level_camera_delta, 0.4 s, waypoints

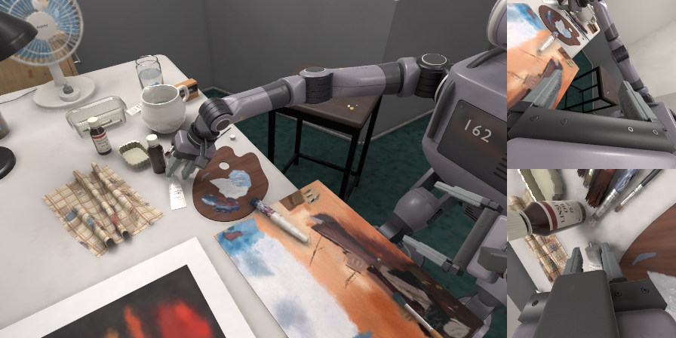R -207 628 660, -55 83 -2, 79 53 31, 34. L 288 467 376, -54 25 80, 49 -68 54, 94. Camera 663, -1 69 73, 100 2 0

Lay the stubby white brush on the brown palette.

R559470473503492489512 L500500500500500500500
